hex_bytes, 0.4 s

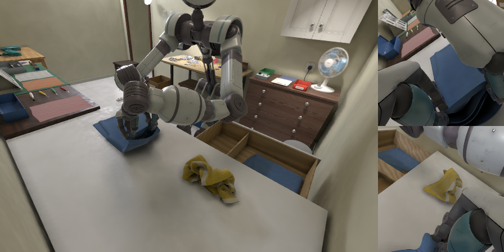R -153 466 697, 2 100 -1, 76 -2 -65, 0, tips 18 42 152, 31 59 154, 5 62 155. L -233 462 603, 1 100 -1, 76 -1 -65, 0, tips 22 -50 153, 29 -69 154, 6 -65 153. Base. Camera 736, 3 55 83, 100 -5 0

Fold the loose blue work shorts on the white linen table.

8095ED64977B8067FFFFF8008008008008008008008008007FE5EC64B7BA806800FFF800800800800800800800800800800800800
